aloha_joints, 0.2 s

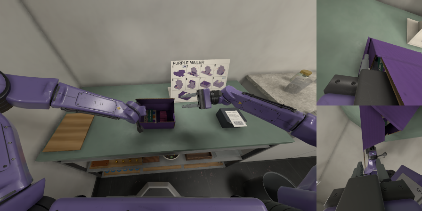R joints 101 66 69 103 12 -62 57, 496 -128 1068, 0 98 -21, -72 -14 -68, 40. L joints 132 26 42 124 -102 -61 130, 520 113 960, 64 2 -77, 10 -99 6, 6. Torso joints 743. Base. Head 0 49. Camera 128 0 1456, 66 0 -75, 0 -100 0
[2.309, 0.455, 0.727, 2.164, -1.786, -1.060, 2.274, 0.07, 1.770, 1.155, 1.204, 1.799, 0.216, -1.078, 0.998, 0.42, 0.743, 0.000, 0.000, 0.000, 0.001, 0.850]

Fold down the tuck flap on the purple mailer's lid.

[2.304, 0.459, 0.725, 2.165, -1.802, -1.056, 2.283, 0.00, 1.643, 1.141, 1.272, 1.769, 0.431, -1.133, 0.968, 0.42, 0.744, 0.000, 0.000, 0.000, 0.001, 0.850]
